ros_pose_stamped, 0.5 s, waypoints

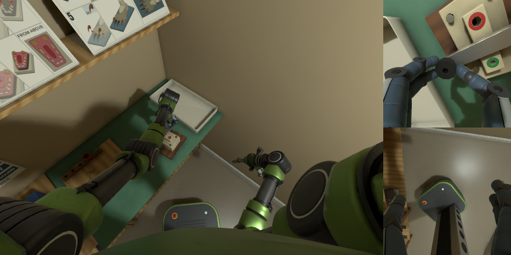R 326 -332 107, 6 -4 -100, -54 -84 0, 126, tips 0 -75 146, 12 74 147, -12 74 147. L 626 81 128, 5 -16 -99, -32 93 -16, 24, tips 0 21 145, 12 -20 147, -12 -20 146. Base. Camera 101 -7 970, 50 -5 -86, -9 -100 0
right_pose: {position: {x: 0.3260, y: -0.3318, z: 0.1070}, orientation: {x: 0.959, y: -0.280, z: 0.032, w: 0.010}}
right_gripper: {position: 0.1261}
right_thumb: {thumb_x: 0.0000, thumb_y: -0.0749, thumb_z: 0.1456}
right_index: {index_x: 0.0115, index_y: 0.0736, index_z: 0.1467}
right_middle: {middle_x: -0.0115, middle_y: 0.0736, middle_z: 0.1467}
left_pose: {position: {x: 0.6263, y: 0.0810, z: 0.1280}, orientation: {x: -0.162, y: 0.983, z: -0.081, w: 0.011}}
left_gripper: {position: 0.0236}
left_thumb: {thumb_x: 0.0000, thumb_y: 0.0208, thumb_z: 0.1450}
left_index: {index_x: 0.0115, index_y: -0.0202, index_z: 0.1466}
left_middle: {middle_x: -0.0115, middle_y: -0.0197, middle_z: 0.1462}
base: {forward: 0.0000, left: 0.0000, turn_left: 0.000}

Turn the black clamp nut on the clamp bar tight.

right_pose: {position: {x: 0.3259, y: -0.3320, z: 0.1069}, orientation: {x: 0.959, y: -0.280, z: 0.032, w: 0.011}}
left_pose: {position: {x: 0.6269, y: 0.0811, z: 0.1300}, orientation: {x: 0.287, y: 0.955, z: -0.071, w: -0.025}}
left_gripper: {position: 0.0081}
left_thumb: {thumb_x: 0.0000, thumb_y: 0.0109, thumb_z: 0.1421}
left_index: {index_x: 0.0115, index_y: -0.0122, index_z: 0.1444}
left_middle: {middle_x: -0.0115, middle_y: -0.0138, middle_z: 0.1446}
base: {forward: 0.0001, left: -0.0001, turn_left: 0.000}
